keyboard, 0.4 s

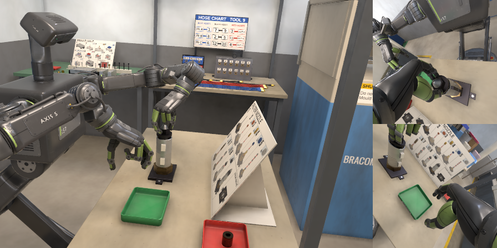R -136 396 728, 0 100 0, 95 0 30, 69, tips 15 5 124, 24 89 126, 6 88 125, -10 41 66, -21 39 60. L -56 388 989, 0 100 0, 78 0 62, 34, tips 15 -21 125, 24 -70 125, 6 -69 125, -10 -43 56, -22 -42 51. Base. Camera 572, 2 35 94, 100 -6 0

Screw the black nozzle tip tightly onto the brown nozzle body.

R> w1 x1 L> w1 q45 z16 thumb 0 7 0 index 0 -6 0 middle 1 -6 0 ring 0 1 7 little -1 2 5
